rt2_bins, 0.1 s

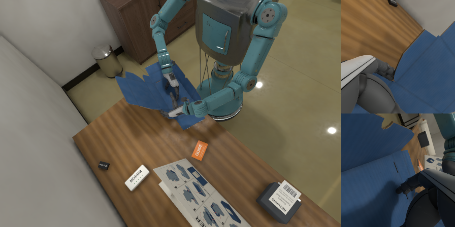R 489 -22 16, 42 4 -91, 5 100 6, 96, tips 17 -12 121, 21 94 127, 4 106 125. L 585 55 106, -10 -98 -16, -83 0 56, 96, tips 15 12 123, 21 -103 125, 4 -107 125. Base. Camera 821 547 960, -21 -43 -88, -74 66 -14

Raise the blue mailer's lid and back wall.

0 128 128 128 128 128 128 37 128 128 128 128 128 128 128 128 128 122 129 128 126 114 125 28 128 128 128 128 128 128 128 128 128 128 128 128
